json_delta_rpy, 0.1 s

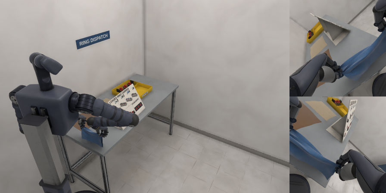R 294 -164 137, -10 2 -99, 96 -26 -11, 0, tips 14 48 120, 20 58 125, 4 56 124, -12 54 122, -28 56 109. L 367 38 138, -9 5 -99, -90 42 10, 0, tips 14 -41 125, 22 -52 126, 2 -47 125, -12 -47 121, -28 -49 109. Base. Camera -835 -792 1246, 84 20 -51, 23 -97 0

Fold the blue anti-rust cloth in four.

{"right": {"position": {"x": 1.5, "y": -0.7, "z": -1.3}, "rotation": {"roll": 0.2, "pitch": 0.3, "yaw": 0.0}}, "left": {"position": {"x": 1.6, "y": -0.7, "z": -1.5}, "rotation": {"roll": 0.2, "pitch": 0.3, "yaw": 0.0}}}
